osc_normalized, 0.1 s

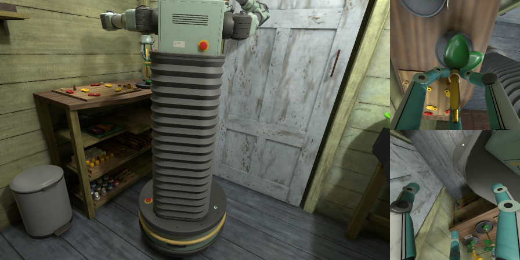R 239 -138 1171, 0 0 -100, 0 100 0, 142, tips 0 -82 147, 71 41 147, -71 41 147. L 518 366 1014, 0 -1 -100, 17 -98 1, 21, tips 0 18 146, 17 -9 146, -15 -9 146. Base. Camera -997 -95 1117, 92 5 -39, 8 -100 6

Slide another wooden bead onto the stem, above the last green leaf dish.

[0.000, 0.000, 0.000, 0.000, 0.000, 0.000, -1.00, 0.000, 0.000, 0.000, 0.000, 0.000, 0.000, 0.000, 0.000, 0.000, -0.002, -0.002, -0.008, 0.000, 0.000, 0.000, 0.92, 0.000, 0.000, 0.000, 0.000, 0.000, 0.000, 0.000, 0.000, 0.000, 0.000, 0.000, 0.000]
